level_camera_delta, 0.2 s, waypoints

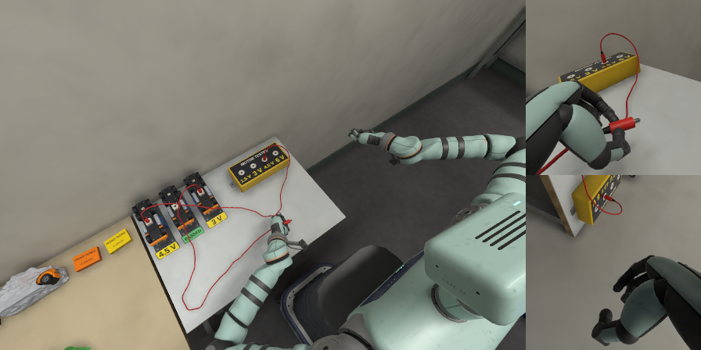R 373 743 600, -5 43 90, -100 -3 -4, 17, tips 14 19 90, 14 60 92, 5 37 63. L 93 896 288, 42 84 36, 44 16 -88, 2, tips 14 -27 91, 16 -46 93, 5 -38 53. Base. Camera 1744, 1 88 48, 100 -1 0

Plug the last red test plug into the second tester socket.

R500500500500500500501t500499500i500500500m500500500 L493487517501510515498t504477483i506524477m500500500 B500500500
